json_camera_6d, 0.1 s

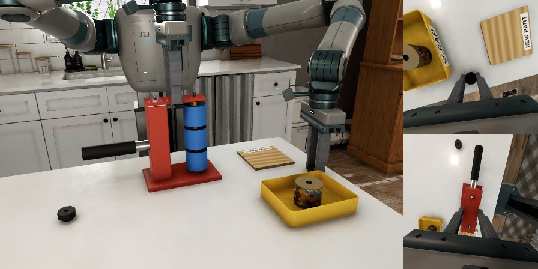R -65 -90 740, 2 93 35, -30 -33 89, 44. L 291 86 806, 2 94 35, -15 -35 93, 32. Base. Camera 388, -2 -94 -35
{"right": {"position": [-0.065, -0.090, 0.740], "rotation": [-0.953, 0.127, -0.276, -0.303, -0.332, 0.893], "gripper": 0.044}, "left": {"position": [0.291, 0.086, 0.806], "rotation": [-0.989, 0.072, -0.132, -0.149, -0.347, 0.926], "gripper": 0.032}, "base": [0.000, 0.000, 0.000]}

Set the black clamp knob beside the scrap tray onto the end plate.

{"right": {"position": [-0.066, -0.090, 0.740], "rotation": [-0.955, 0.123, -0.269, -0.295, -0.334, 0.895], "gripper": 0.054}, "left": {"position": [0.290, 0.086, 0.806], "rotation": [-0.989, 0.073, -0.131, -0.148, -0.346, 0.927], "gripper": 0.001}, "base": [0.000, 0.000, 0.000]}
